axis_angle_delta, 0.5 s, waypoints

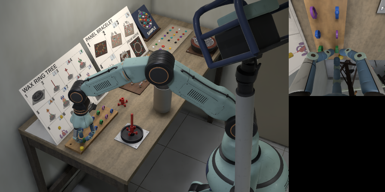R 581 171 53, 2 7 -100, -81 58 2, 17, tips 0 -16 147, 14 8 147, -14 8 146. Base. Camera -63 1022 1186, 29 -70 -65, -92 -39 1

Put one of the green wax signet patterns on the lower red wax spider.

position: 0.0 -0.1 -1.6; rotation: 1.00 0.08 0.00 1.6; gripper: 0.2; thumb: 0.0 0.9 0.0; index: -0.6 -0.4 0.0; middle: 0.6 -0.3 0.0
base: 0.0 0.0 0.0
